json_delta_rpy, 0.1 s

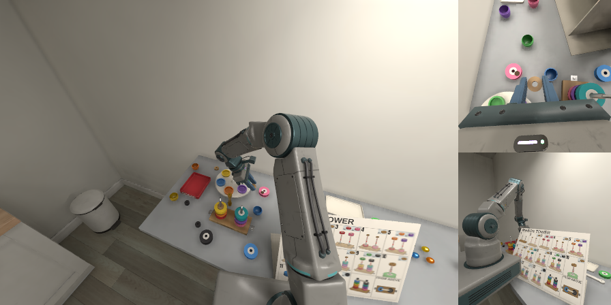R 526 118 145, -6 -59 -81, -100 9 0, 29. Base. Camera 7 162 781, 75 10 -65, 13 -99 0

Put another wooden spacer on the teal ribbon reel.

{"arm": {"position": {"x": -16.5, "y": 6.1, "z": 7.6}, "rotation": {"roll": -0.1, "pitch": 0.1, "yaw": -3.9}, "grip": 0.00}}
